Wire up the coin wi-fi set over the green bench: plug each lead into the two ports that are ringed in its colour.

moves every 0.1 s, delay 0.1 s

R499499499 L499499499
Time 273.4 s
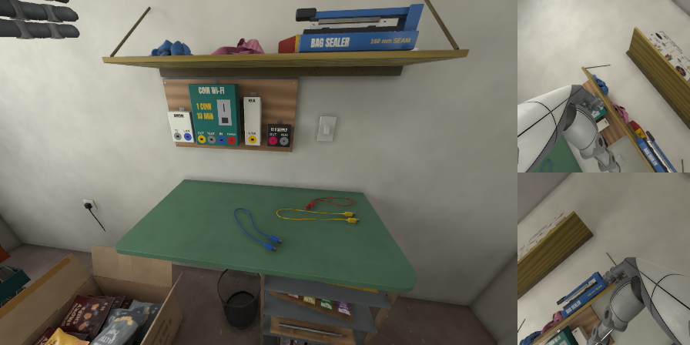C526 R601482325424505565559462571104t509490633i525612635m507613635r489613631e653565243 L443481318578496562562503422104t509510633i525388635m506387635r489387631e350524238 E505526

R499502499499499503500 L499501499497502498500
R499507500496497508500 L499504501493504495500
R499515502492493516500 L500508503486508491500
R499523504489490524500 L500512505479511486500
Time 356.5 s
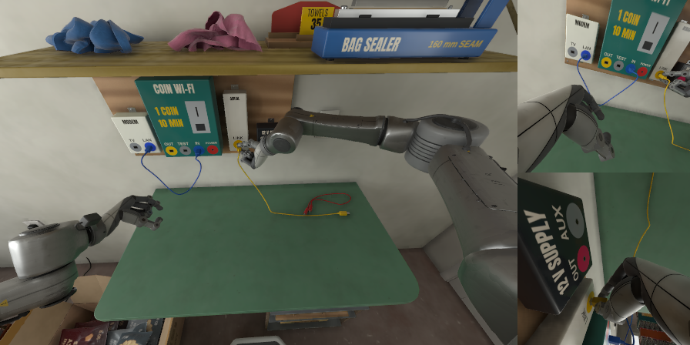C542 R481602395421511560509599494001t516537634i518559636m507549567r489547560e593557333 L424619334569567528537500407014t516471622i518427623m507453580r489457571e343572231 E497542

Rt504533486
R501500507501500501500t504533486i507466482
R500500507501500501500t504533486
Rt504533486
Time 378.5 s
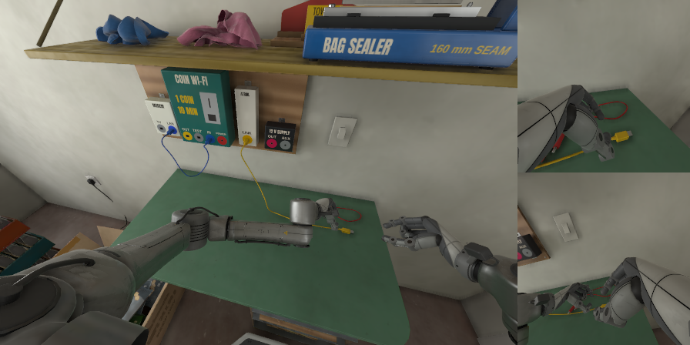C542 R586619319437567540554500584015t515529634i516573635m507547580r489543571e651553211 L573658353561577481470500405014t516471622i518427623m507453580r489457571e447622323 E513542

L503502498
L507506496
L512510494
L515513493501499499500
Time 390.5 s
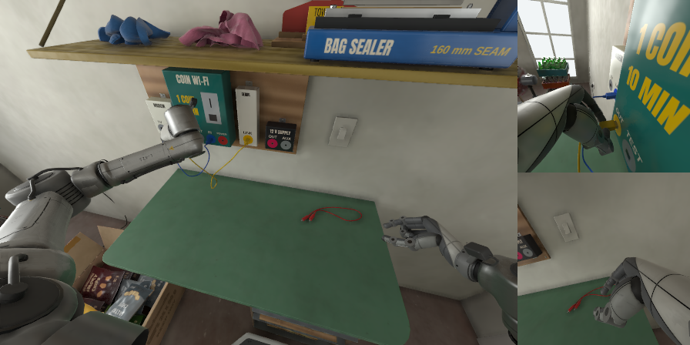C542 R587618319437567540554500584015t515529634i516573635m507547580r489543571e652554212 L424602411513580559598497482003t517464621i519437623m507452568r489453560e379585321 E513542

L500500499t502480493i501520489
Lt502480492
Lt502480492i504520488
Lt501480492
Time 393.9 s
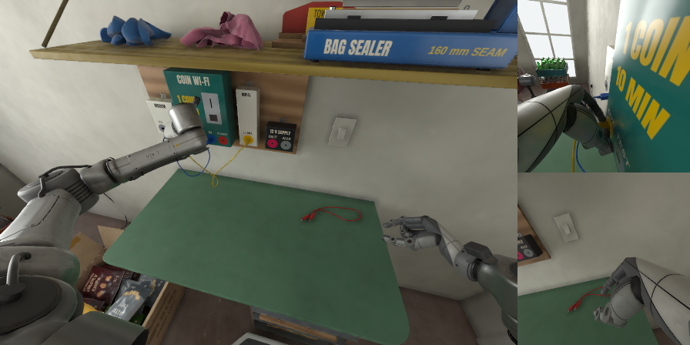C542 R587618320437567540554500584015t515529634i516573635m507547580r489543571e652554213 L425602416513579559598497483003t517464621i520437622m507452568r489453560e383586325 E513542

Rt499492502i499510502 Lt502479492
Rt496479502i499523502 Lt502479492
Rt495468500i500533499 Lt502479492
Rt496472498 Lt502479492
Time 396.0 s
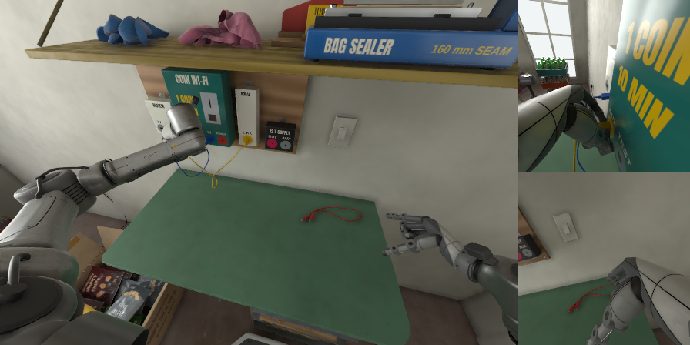C542 R587619319437567540554500584074t509490633i516613634m507547580r489543571e652554211 L424602414512579560599498483003t517464622i520438623m507452568r489453560e381586322 E513542

R498499500501499500500t501505501i500497501 Lt501486495i501513493
R495501503503496500500t501508501i500494501 Lt500497499i500503499
R491504508505493499500t502510501i500491501e500526503 Lt500501500i501500500e501500501
R486507514508488498500t502510500i500491500e499544503 Li501499500
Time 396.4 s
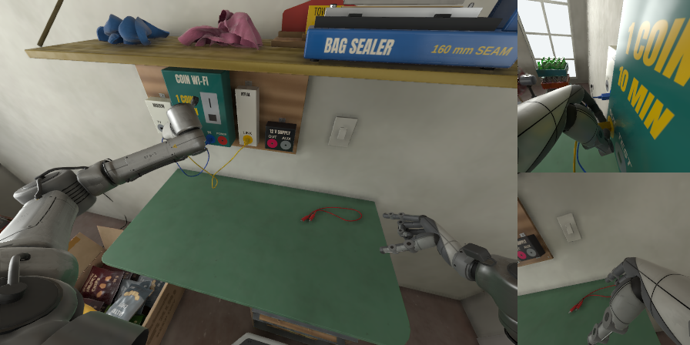C542 R585619320436566540551498586065t510496634i517607636m507547580r489543571e652555212 L424602414512579560599498483004t517465622i519437623m507452568r489453560e381586322 E513542

R482509518511484498500t502510499i500491500e495558505 L500499500
R481512521513482498500t502509496i500490498e492561509 L501496503t500500499i500499500
R480514523514480497500t502509493i500490494 L501491503t500503500i500496500
R480517523514479496500t502509491i499490492 L499484496t499506500i499491500m500501505r500502504
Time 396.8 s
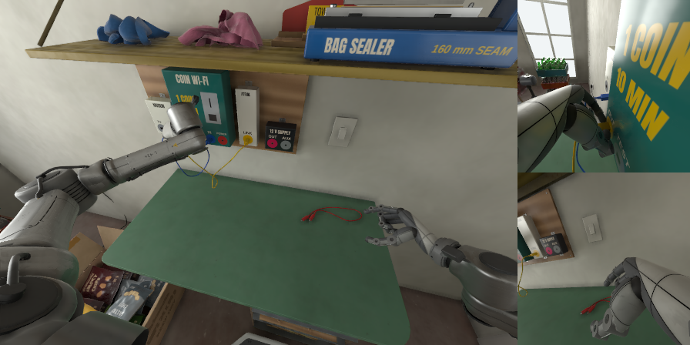C542 R578624328429562534529482594045t512510632i517593634m507547580r489543571e650577214 L425601415512579560598498483007t517466622i520435623m507452568r489453560e381585323 E513542

R480519523513479495500t503510492i500491491 L496481485500501500500i498491500m500502508r500503507
R481522522511479493500t502510495i500491494 L494479475501502499500t500502500i498495500m500502508r500503507
R482524522510479492500t502508498i501490497 L493482470502504499500i499499500m500500506r500501506
R483527523508478491500i501490499 L493489468505509499500i500501500m500499504r500500504e472494473
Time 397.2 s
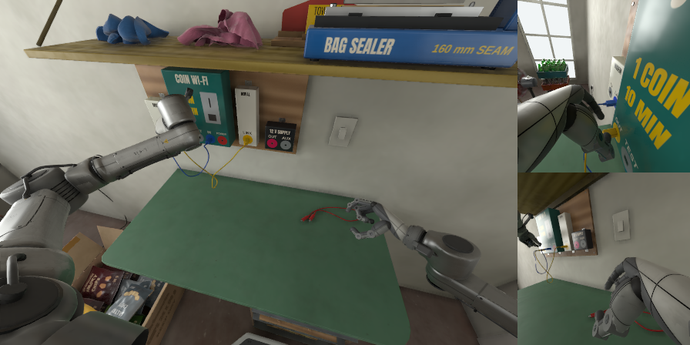C542 R569633338426563522496464593026t515522623i516581624m507547580r489543571e644598223 L423593408514579560598497481015t516471622i518427623m507454576r489456567e378583320 E513542

R484530526504479490500t501503500i501494500 L495498469508513498500m500499503r500500503e464494462
R485532530499480488500t500503500i500497500e486503562 L497506472511517497500
R485533534495482488500t501504500i500499500e484495570 L499511474513520497500
R486529538489485488500t500499499i501496498m500500499e479487577 L501512475514522498500
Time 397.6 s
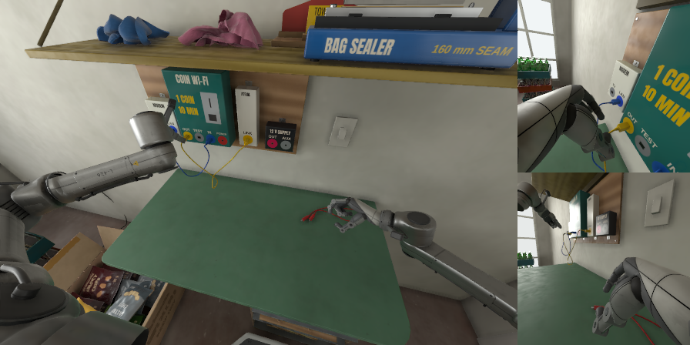C542 R563647349432573502463463585018t516526622i517573624m507547580r489543571e637606245 L422593396529570566592499461014t516471622i518428623m507453580r489457571e364581305 E513542

R487525540484488489500t500499500i500499500m499500500e472483579 L503513476514523498500
R487518540482491491500t500502500i500499500m499500500 L505513476513523498500
R489512537483495493500t501508499i501495499m500500498r500500498 L507513475513523499500
R492505528487498494500t500502500i499501500m501500500r500500499 L510513475513523500500
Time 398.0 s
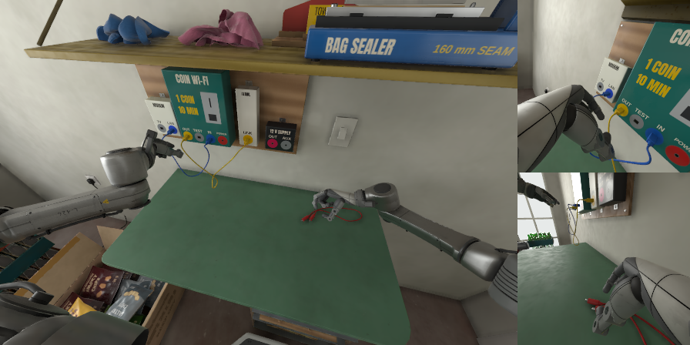C542 R557658365443578472444489582015t516528622i518571623m506547580r489543571e626600276 L425598386552556565575507434014t516471622i518428623m507453580r489457571e352579282 E513542

R495502517492499496500i499502500r500500501 L513514475512523501500
R499500508496500498500i499503501 L517514475511524502500
L522515473509524504500
R501500499 L527517471505523505500e501510484
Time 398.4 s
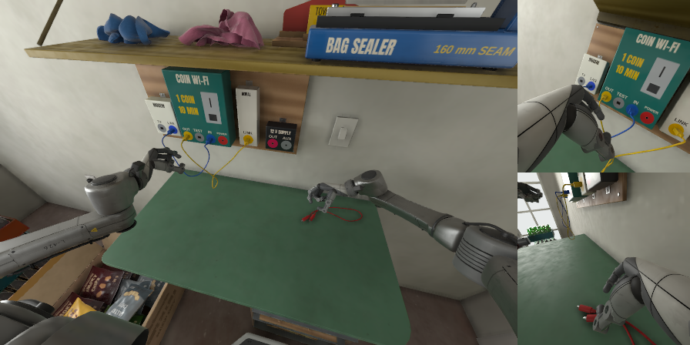C542 R556659371447576463443501582015t516529622i518572624m507547580r489543571e616597291 L432604376570548552549521415014t516471622i518428623m507453580r489457571e350587265 E513542

L531518470501522506500e498494498
L534519468495520507500
L535519467489516507500
L531516468484511507500
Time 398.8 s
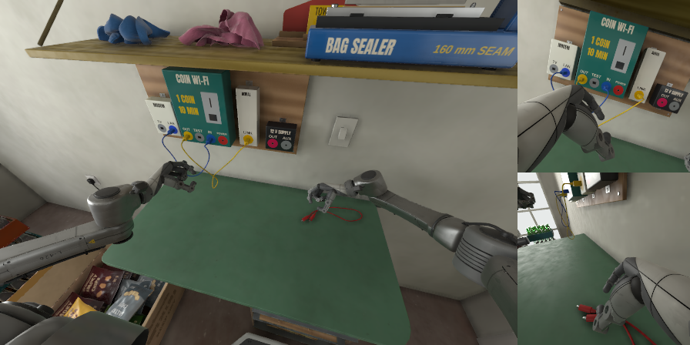C542 R556659371447576463443501582015t516529622i518572624m507547580r489543572e616597291 L446612362577556529520522405014t516471622i518428623m507453580r489457571e349585262 E513542

L524514471483507507500
L515510478486504505500
L508506485490501503500
L503502492
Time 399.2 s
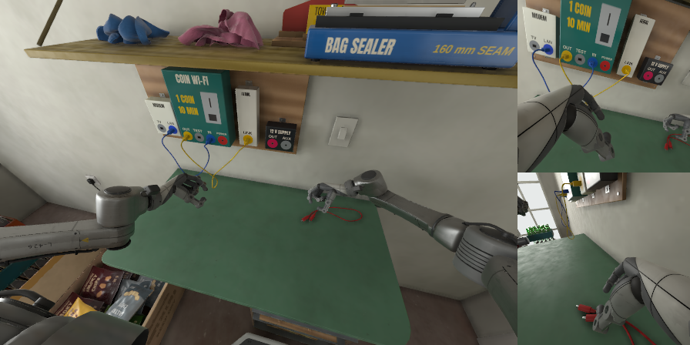C542 R555659371447576463443501582015t516529622i518572624m507547580r489543572e615597291 L454618351575566510511503401014t516471622i518428623m507453580r489457571e348568273 E513542

L501500497498501501500
hold
L500499499500500500500
hold
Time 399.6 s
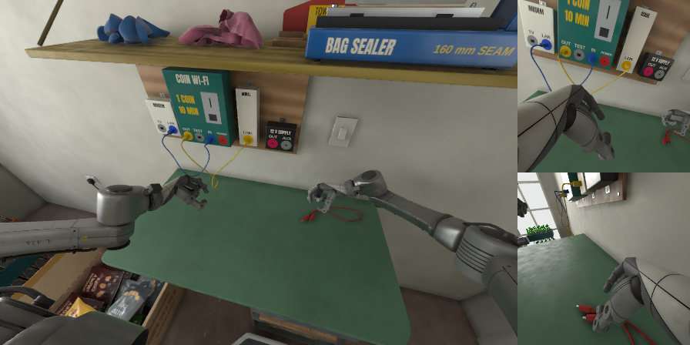C542 R556659371447577463443501582015t516529622i518572624m507547580r489543572e616597291 L455619350574567507510499401014t516471622i518428623m507453580r489457571e348565275 E513542

hold
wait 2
R502499499 L501498499
hold
L501499498
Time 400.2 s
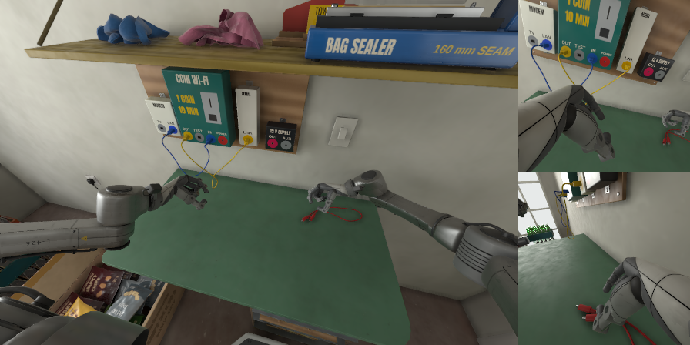C542 R556659371447577463443501582015t516529622i518572624m507547580r489543572e616597291 L455619350574567508511500401014t516471622i518428623m507453580r489457571e348565275 E513542

L501499498
hold
Rt500501500i500499500
R497501496t501504500i501496500
R493503493t500504499i500496498r500500499
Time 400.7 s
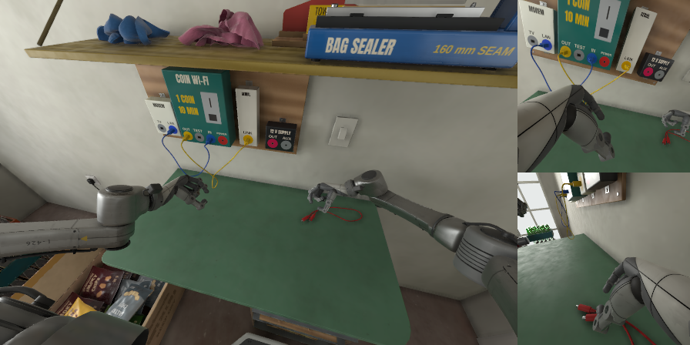C542 R556659371447577463443501582014t516529622i518572624m507547580r489543572e616597291 L455619350574567508511500401014t516471622i518428623m507453580r489457571e348565275 E513542

R487507488t500501500i500499500r500500499
R482510484t500500501i500499500r499500500
R480513483501501500500t500507498i501493498m500500499r500500499
R482514484t500502500i500499500m499500500r500500501
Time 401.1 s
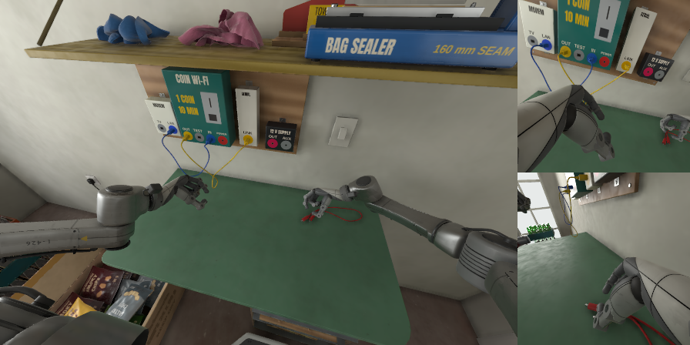C542 R549663366447577463443501582010t517532622i518569623m507547580r489543571e617599288 L455619350574567508511500401014t516471622i518428623m507453580r489457571e348565275 E513542

R487514489
R493514494r500500501
R499511498m500500501
R504506501t500499500
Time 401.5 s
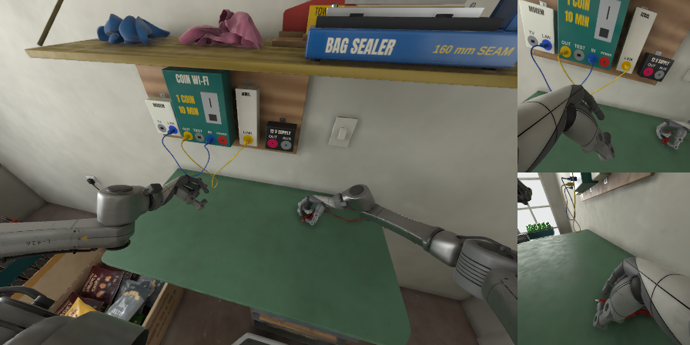C542 R544669363447577464444500583008t517534622i518568623m506547580r489543572e616603286 L455619350574567508511500401014t516471622i518428623m507453580r489457571e348565275 E513542

R506502502
R507501502
R506500503
R504501502
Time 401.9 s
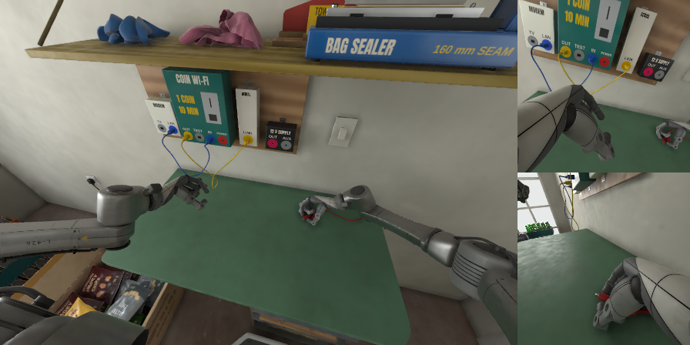C542 R547670364447577464444500583008t517534622i518568623m507547580r489543572e615604286 L455619350574567508511500401014t516471622i518428623m507453580r489457571e348565276 E513542

R503501501
Rt500499501
hold
Ri500500501
